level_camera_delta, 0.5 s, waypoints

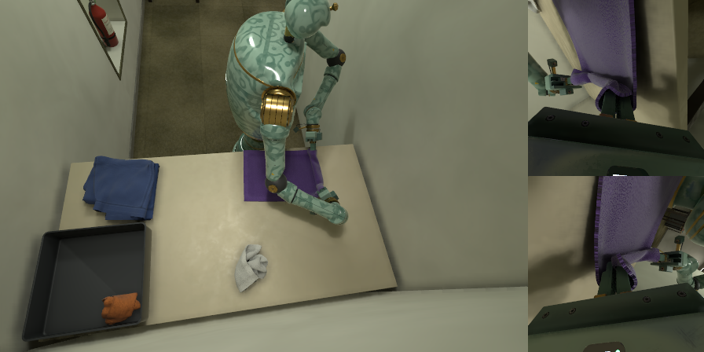R 387 1148 476, -10 59 80, -60 -68 42, 4. L 366 1148 660, 11 58 -81, 48 68 55, 4. Base. Camera 1186, 9 90 42, 100 -10 0

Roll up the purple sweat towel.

R500501500499507510498 L499503500497500501498 B500500500
